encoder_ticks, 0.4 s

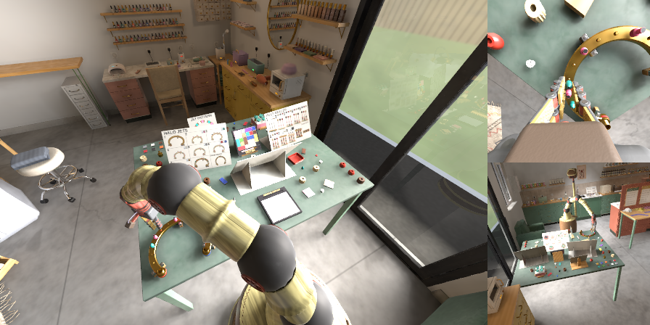R joints -35 33 29 72 0 45 77, 582 391 103, 1 1 -100, -67 -75 -1, 15. Torso joints 277. Base. Camera 53 164 950, 64 -29 -72, -41 -91 1
1647,2429,2373,2867,2049,2561,2922,15,277,0,0,2048

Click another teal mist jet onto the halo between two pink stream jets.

1647,2456,2383,2856,2049,2535,2923,0,277,0,0,2048
